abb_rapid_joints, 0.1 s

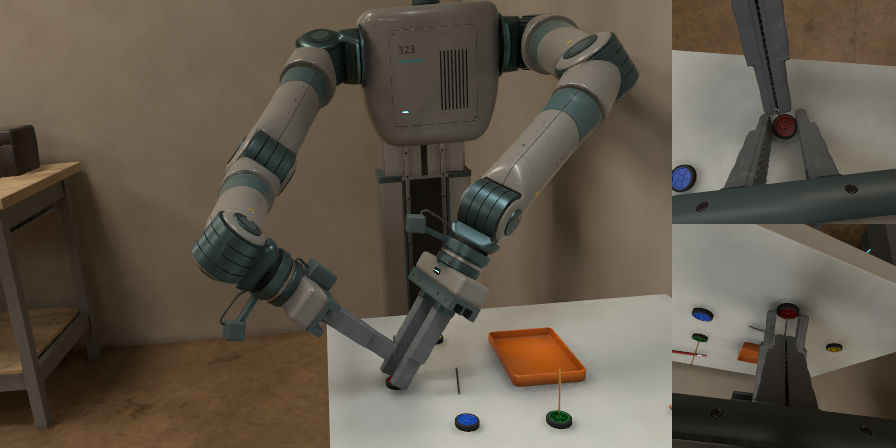R joints 63 19 -37 31 -93 99 79, 740 -190 63, -20 71 -68, -97 -26 1, 1. L joints 86 -2 -124 56 131 -29 142, 735 -174 19, 15 -55 -82, -97 -26 0, 29. Torso joints 724. Camera 1529 -245 458, -96 0 -27, 3 100 -8
T_ROB_R: MoveAbsJ [63.4,18.6,-36.6,31.2,-93.5,98.9,79.0], vmax, fine, tool0;
T_ROB_R: g_MoveTo 0.7;
T_ROB_L: MoveAbsJ [86.3,-2.4,-124.1,55.9,131.2,-28.7,141.7], vmax, fine, tool0;
T_ROB_L: g_MoveTo 28.7;
Set_torso [724.5];

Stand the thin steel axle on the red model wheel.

T_ROB_R: MoveAbsJ [63.4,18.4,-36.8,30.9,-93.8,98.8,78.9], vmax, fine, tool0;
T_ROB_R: g_MoveTo 15.7;
T_ROB_L: MoveAbsJ [86.4,-2.4,-124.2,55.9,131.2,-28.8,141.7], vmax, fine, tool0;
T_ROB_L: g_MoveTo 18.7;
